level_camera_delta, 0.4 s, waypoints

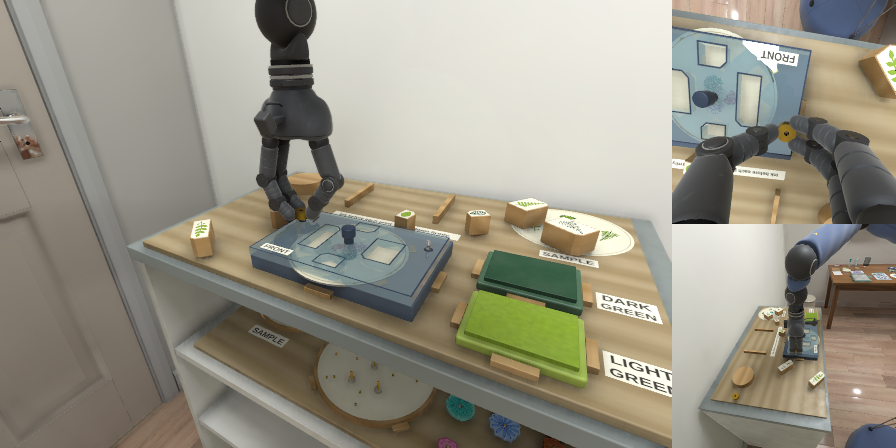R -63 203 497, -1 100 0, -89 -1 45, 12, tips 0 -18 175, 15 16 177, -15 16 176. Camera 276, -2 43 90, 100 5 0

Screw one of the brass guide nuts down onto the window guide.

R498502499499592500488t500516493i500488495m500487495
